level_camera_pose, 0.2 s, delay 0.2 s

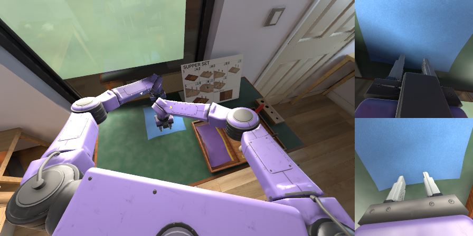R -73 655 338, 0 100 0, 96 0 27, 47. L -122 656 512, 0 100 1, -96 1 -28, 47. Base. Head 10 58. Camera 688, 0 85 53, 100 0 0
R482664335500600500596500527047 L469664378500600501404501472047 B500500500 E500500

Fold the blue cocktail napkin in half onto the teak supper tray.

R482668335
